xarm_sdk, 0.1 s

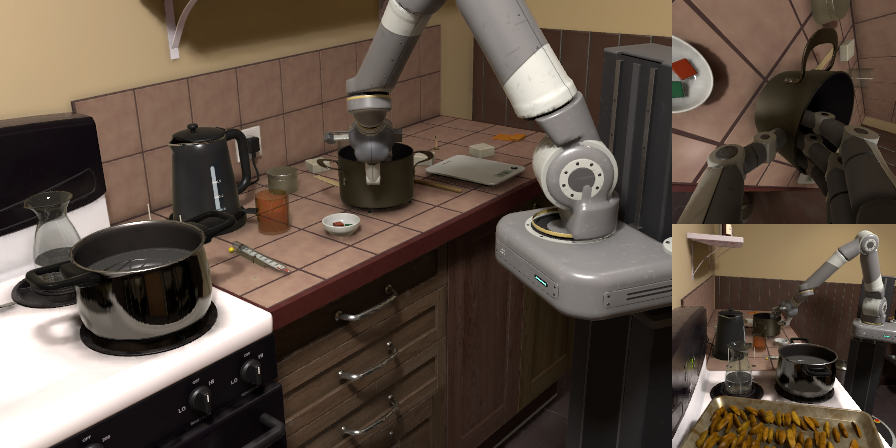R 220 -544 1031, -23 -61 -76, -28 -71 65, 0, tips 0 -9 174, 30 24 177, 0 15 178, -30 22 177. Base. Camera 776 1063 1575, -26 -89 -37, -96 29 -5
arm.set_servo_cartesian([219.8, -543.8, 1030.6, 139.6, -0.2, -21.4])
arm.set_gripper_position(2)
arm.move_thumb(0.0, -8.7, 174.0)
arm.move_index(30.3, 23.8, 177.2)
arm.move_middle(0.0, 14.9, 177.6)
arm.move_ring(-30.3, 22.5, 177.2)
base.move(0.0, 0.0, 0.0)

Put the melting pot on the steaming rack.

arm.set_servo_cartesian([219.9, -543.7, 1032.2, 139.1, -0.2, -21.4])
arm.set_gripper_position(0)
arm.move_thumb(0.0, 13.5, 161.6)
arm.move_index(30.3, 12.5, 173.9)
arm.move_middle(0.0, 0.3, 171.4)
arm.move_ring(-30.3, 10.3, 173.0)
